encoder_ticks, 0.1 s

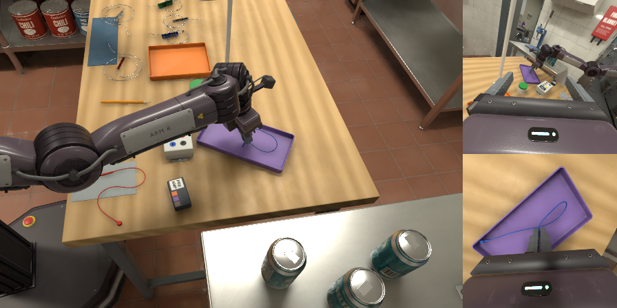R joints 62 -4 -22 33 -44 -76 -137, 717 -82 33, 25 -6 -97, 26 -96 13, 3. L joints 7 60 10 91 -62 46 -122, 529 311 248, 43 -90 -7, -85 -43 31, 110. Torso joints 729. Camera 486 -552 701, 22 53 -82, 95 -31 5
2750,2007,1802,2422,1552,1187,495,3,2132,2735,2165,3084,1341,2567,659,110,729

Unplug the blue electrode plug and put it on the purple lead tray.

2751,2006,1801,2419,1553,1187,493,22,2132,2735,2165,3084,1341,2567,659,110,729
